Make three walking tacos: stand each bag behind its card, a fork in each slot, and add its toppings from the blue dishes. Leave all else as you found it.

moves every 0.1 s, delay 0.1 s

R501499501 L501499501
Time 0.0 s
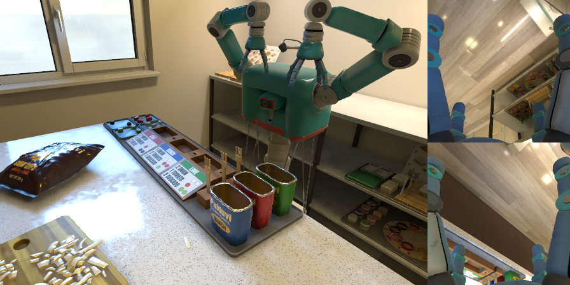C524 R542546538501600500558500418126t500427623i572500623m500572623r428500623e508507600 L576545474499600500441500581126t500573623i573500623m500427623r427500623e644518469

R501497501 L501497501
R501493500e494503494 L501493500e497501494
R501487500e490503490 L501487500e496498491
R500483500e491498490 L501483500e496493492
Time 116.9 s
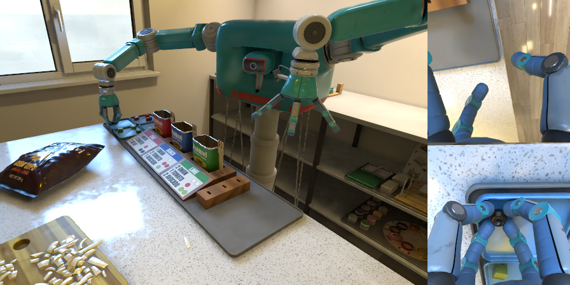C524 R390604531500600500598500482018t500484623i516500623m500515623r485500623e426525588 L548557403495600501533500594039t500526623i595500610m500474623r404500609e622488401

hold
Ri495500498
hold
hold
R502484500
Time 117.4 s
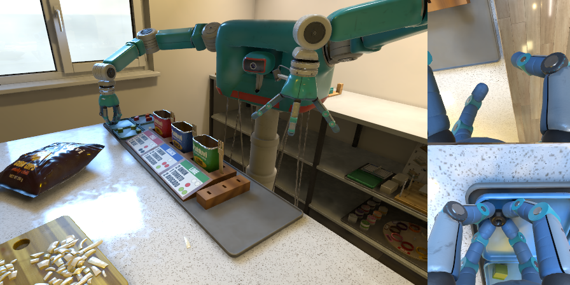C524 R390604531500600500598500482016t500485622i514500622m500514623r486500623e426525588 L548557403495600501533500594039t500526623i595500610m500474623r404500609e622488401

R505469498
R516465489
R528470480e499486498
R535475475e497488493
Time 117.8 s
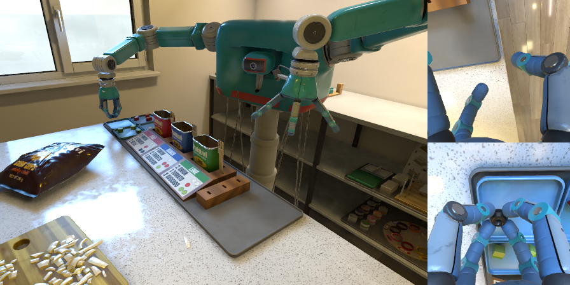C524 R393595528500600500598500482016t500485622i514500622m500514623r486500623e426520589 L548557403495600501533500594039t500526623i595500610m500474623r404500609e622488401

R538479473
R540480472
R539479472
R539480472
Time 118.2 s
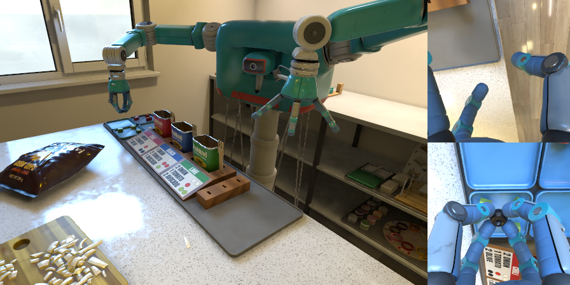C524 R409585516500600500598500482016t500485622i514500622m500514623r486500623e425517585 L548557403495600501533500594039t500526623i595500610m500474623r404500609e622488401

R539481472
R540482473
R542484474
R545487477
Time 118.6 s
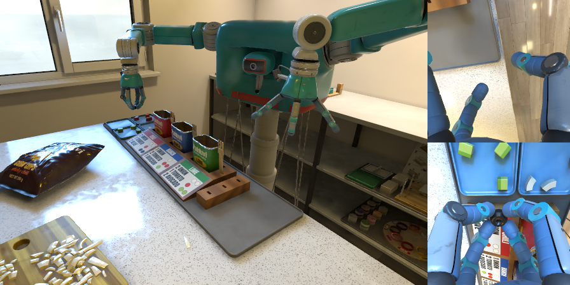C524 R426577504500600500598500482016t500485622i514500622m500514623r486500623e423517576 L548557403495600501533500594039t500526623i595500610m500474623r404500609e622488401

R546491480
R547496484e501504469
R546502487e502504470
R532512492
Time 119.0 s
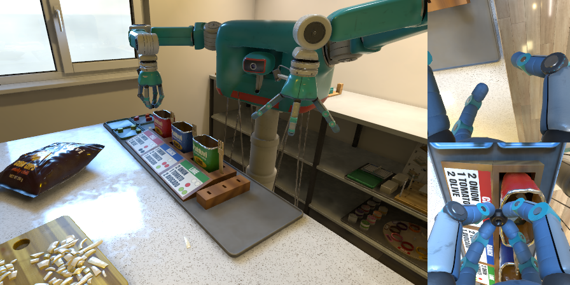C524 R446574494500600500598500482016t500485622i514500622m500514623r486500623e423518562 L548557403495600501533500594039t500526623i595500610m500474623r404500609e622488401

R516519497
R505513500
hold
R501499500
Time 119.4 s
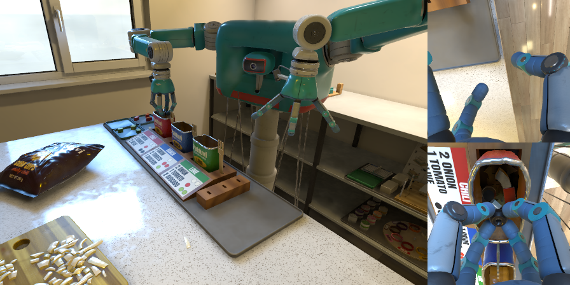C524 R455580491500600500598500482016t500485622i514500622m500514623r486500623e424522556 L548557403495600501533500594039t500526623i595500610m500474623r404500609e622488401

hold
Ri496500499m500496498r504500498
Rt500501500i499500500m500499500r501500500
Rt500499500i501500500m500501500r499500500
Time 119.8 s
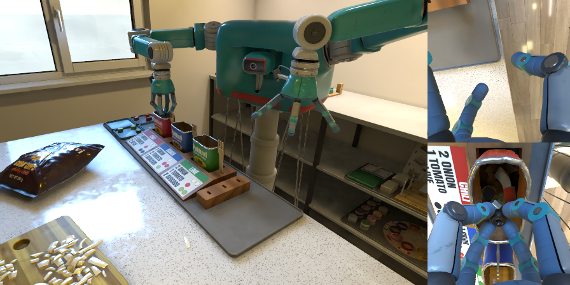C524 R455580491500600500598500482016t500485622i515500622m500514623r486500623e424522556 L548557403495600501533500594039t500526623i595500610m500474623r404500609e622488401

Rt500498500i502500500m500502500r498500500
Rt500498500m500502500r498500500
hold
R500497502m500502500r498500500
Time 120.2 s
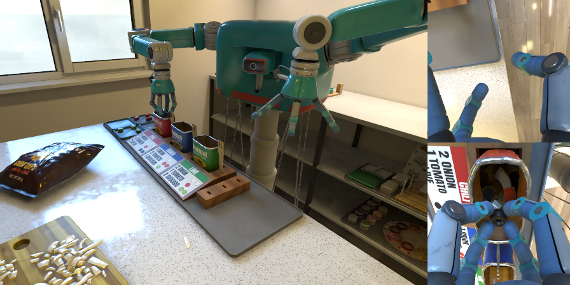C524 R455580491500600500598500482019t500483623i516500623m500516623r484500623e424522556 L548557403495600501533500594039t500526623i595500610m500474623r404500609e622488401

R500487508t500499500i501500500m500502500r498500500
R501478516t500498500i502500500m500503500r498500500
R501483532i503500500r498500500
R499496546t500498500m500502500r498500500
